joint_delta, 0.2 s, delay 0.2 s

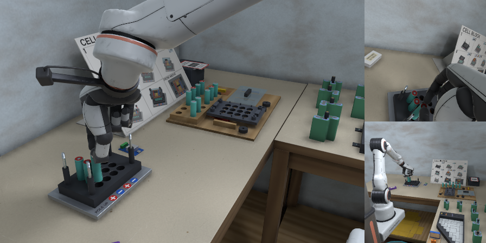R joints -17 9 111 -54 45 71, 648 107 106, 7 10 -99, 82 -57 1, 2, tips 25 50 155, 25 82 157, 9 64 89, -14 61 80, -31 59 72. Torso joints 395. Base. Camera 173 497 469, 51 -74 -44, -83 -56 0

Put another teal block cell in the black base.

R502501501500497500499t501508497i502493497m500500500r500500500l501500500 B500500500
